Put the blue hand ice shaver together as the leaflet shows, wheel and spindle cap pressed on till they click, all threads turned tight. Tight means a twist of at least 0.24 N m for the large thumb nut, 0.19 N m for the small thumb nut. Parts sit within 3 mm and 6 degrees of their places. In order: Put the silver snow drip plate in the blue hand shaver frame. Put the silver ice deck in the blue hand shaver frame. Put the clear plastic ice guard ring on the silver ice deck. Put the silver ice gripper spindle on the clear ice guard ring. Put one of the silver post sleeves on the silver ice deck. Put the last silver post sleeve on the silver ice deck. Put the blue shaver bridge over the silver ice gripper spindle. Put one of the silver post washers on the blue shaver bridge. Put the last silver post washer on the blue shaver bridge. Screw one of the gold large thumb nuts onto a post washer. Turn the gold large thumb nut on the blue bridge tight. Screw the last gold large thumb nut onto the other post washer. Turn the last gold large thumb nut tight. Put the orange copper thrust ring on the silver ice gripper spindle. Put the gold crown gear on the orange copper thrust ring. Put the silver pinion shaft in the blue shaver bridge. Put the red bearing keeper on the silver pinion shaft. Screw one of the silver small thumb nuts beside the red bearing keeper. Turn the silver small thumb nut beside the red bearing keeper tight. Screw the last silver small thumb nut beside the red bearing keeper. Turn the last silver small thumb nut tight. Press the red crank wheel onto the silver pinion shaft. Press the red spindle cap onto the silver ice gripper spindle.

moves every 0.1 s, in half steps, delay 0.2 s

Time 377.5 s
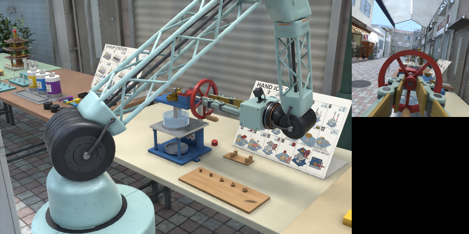C520 R529605575427500569569499573027e561491503

R500498500
hold
R498498500
R496498503
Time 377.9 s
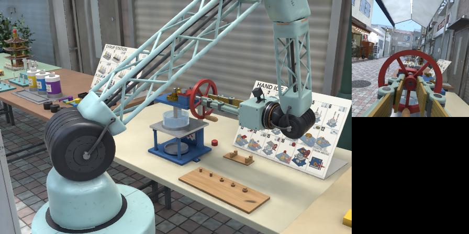C520 R529605576427500569569500573027e561491503

R495498505
R495500505
R495500505
R493500506
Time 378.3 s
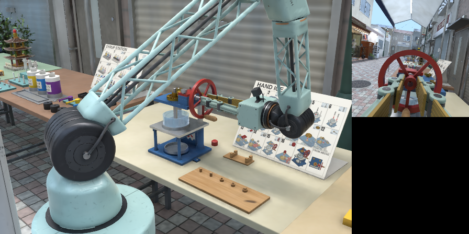C520 R528605576428500569569500572027e560491504

R493498506
R493498506
R493498508
R493498508
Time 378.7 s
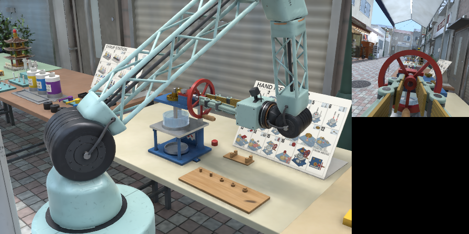C520 R527605577428500569569500572027e560491505

R493500508
R493500506
R493500506
R493498506
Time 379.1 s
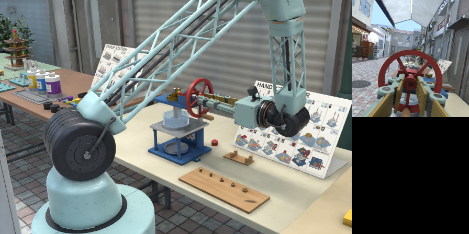C520 R525605579427500569569499573027e559491506

R493498506
R493498506
R495500505
R493500506
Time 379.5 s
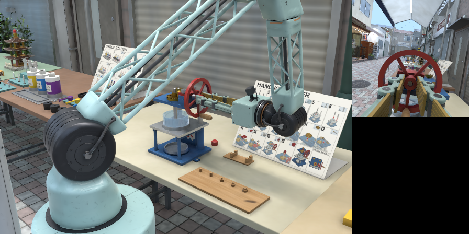C520 R524605580427500569569499573027e558491508

hold
R495498505
hold
hold
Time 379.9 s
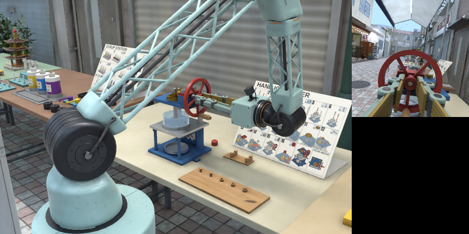C520 R523605581428500569569499572027e558491508

R500500500
hold
hold
hold
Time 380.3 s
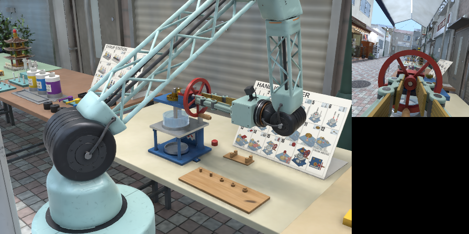C520 R524605581427500569569499573027e558491508

R500500500
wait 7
R500500500500500500515
hold
hold
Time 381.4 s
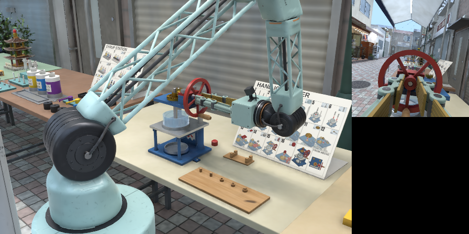C520 R524605581427500569569500573027e558491508

hold
hold
hold
R509498492
R519494482
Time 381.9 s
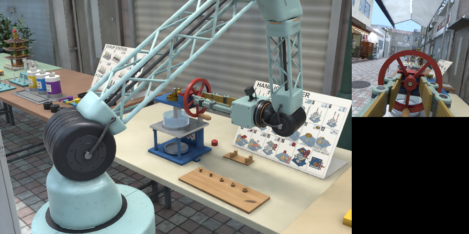C520 R524605581427500569569500572043e558491508

R527486474
R529476471500498500506
R526462476
R519448484500498498500
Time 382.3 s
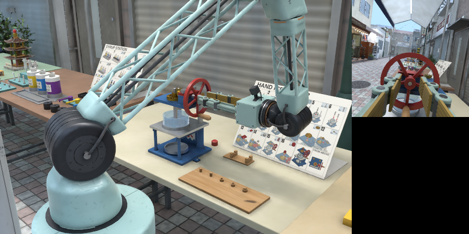C520 R528603577428500569569500572043e559490505

R507434492497494496500
R502426500495490495500
R500430510494486493500
R502440518494482491500
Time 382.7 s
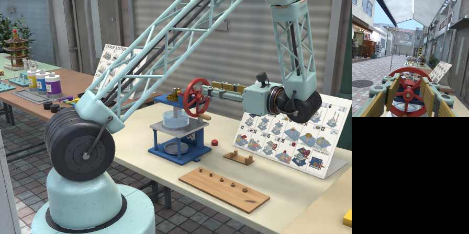C520 R531591574425503567567500575049e554482499

R503456532491478488500
R506466546491474486500
R506480566490468480500
R509492580487464476500
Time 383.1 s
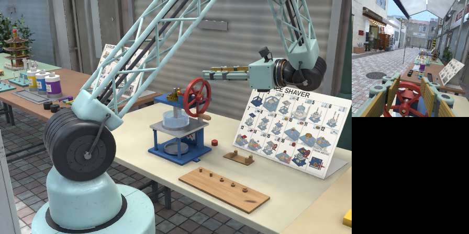C520 R532579578417514555555500583049e543471499

R509502590488458470500
R512514596491456467500
R509528592495456466500
R507546584497458466500
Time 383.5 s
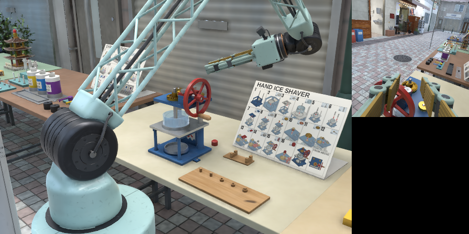C520 R534577595410536525527500596049e536473515

R509566580500456463500
R509582580504452460500
R507584570506452462500
R505578554509458465500
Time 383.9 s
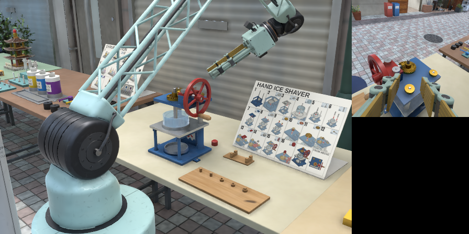C520 R537588613420560494492500600049e531485537

R506578538511462467500
R505582525514462468500
R501592516517458466500
R502604508521454463500
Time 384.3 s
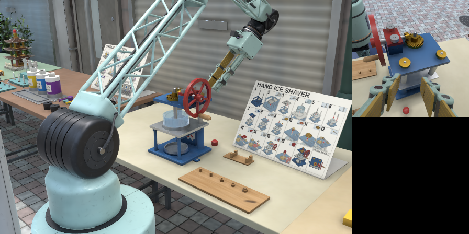C520 R538604623441577475461500592049e523496555

R500614502523454464500
R502620500522460471500
R502618498516474480500
R502610500511486485500
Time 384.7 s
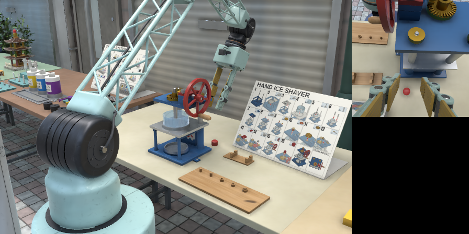C520 R538626625467590472434499575049e513494560

R500594500
R498572498
R500550498
R500530498
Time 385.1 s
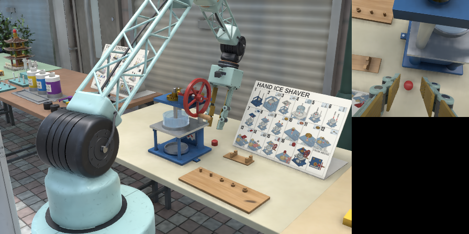C520 R538647625476594474427500569049e511498564

R500512500
hold
hold
R500500500
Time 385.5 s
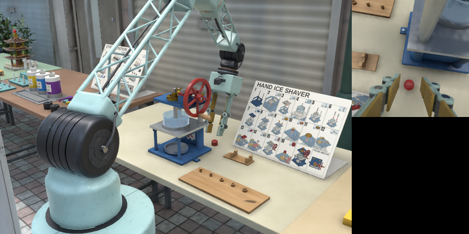C520 R538653625477594475428500569049e511501566

R500504500
R500516500
R500532498
R500544498
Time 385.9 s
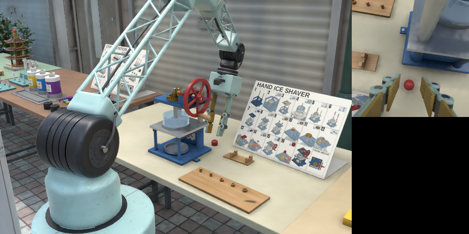C520 R538654625477594475428500569049e511501566

R500546498
R500538500
R500524500
hold
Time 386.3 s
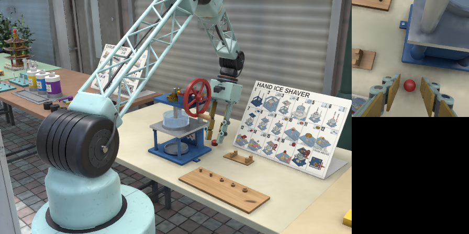C520 R538663625477594475428500569049e513505568

R500502500
hold
R500500500500500500460
R500500500500500500460
R500500500500500500460
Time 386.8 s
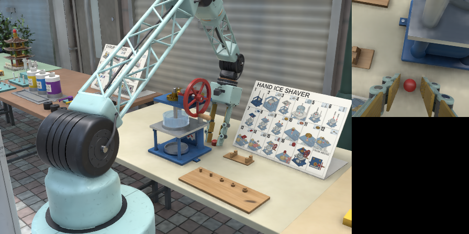C520 R538665625477594475428500569049e513507569

R500500500500500500460
R500500500500500500471
hold
hold
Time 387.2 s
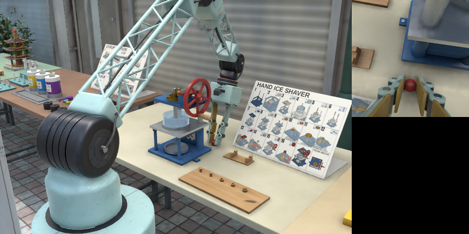C520 R538665625477594475428500569026e513507569

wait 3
R500486500
R500468500500498500500
R500434500500494500500
R500406500500488500500
R500384500498474500500
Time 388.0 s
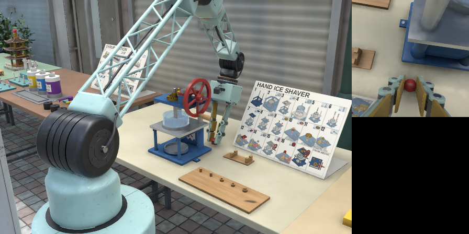C520 R538662625477594475427500569026e513505568

R500376500496458501500
R500372500496444501500
R500372500496436501500
R500380500496438499500
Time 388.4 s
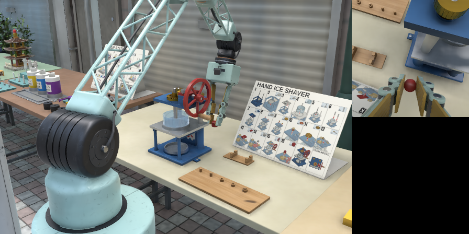C520 R538639625482595473416499554026e506492562

R500390500496442499500
R496406499496450499500
R491422496496458499500
R478436490496462499500
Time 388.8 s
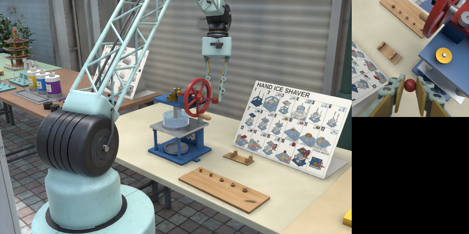C520 R539613625496595468401500513026e496480557

R464444483498464498500
R450454476498462498500
R434458469498456500500
R414462461498446500500
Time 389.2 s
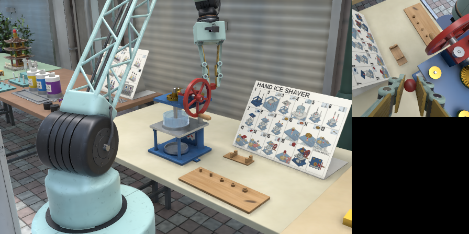C520 R534599622506594467401500483026e486470551

R398462452498440500500
R391470449498444500500
R396478450498456502500
R411488457499472504500
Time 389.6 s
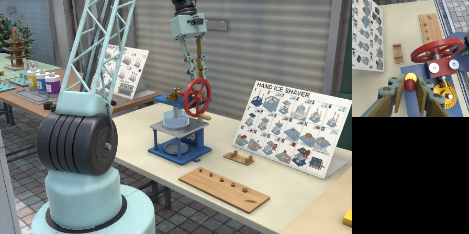C520 R517591614519594472415501447026e470455539

R432494467497486505500
R455498479497496505500
R471500488
R487500495499502504500
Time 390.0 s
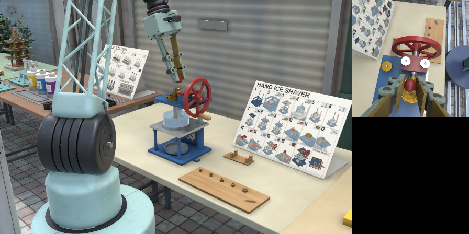C520 R498587605527594478431502427026e457445525

hold
hold
hold
hold
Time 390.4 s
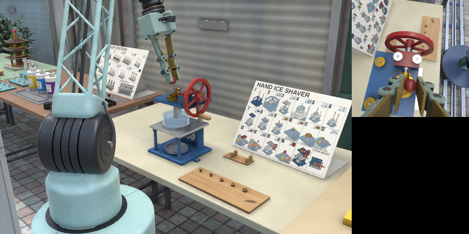C520 R494587603525594477431500427026e455444524

R506510509
R512520518
R512526520
R506522511
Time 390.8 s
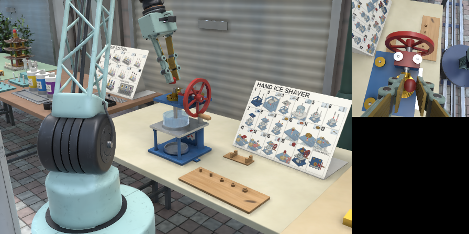C520 R495588604525594477431500427026e456445525

R503514505
hold
hold
hold
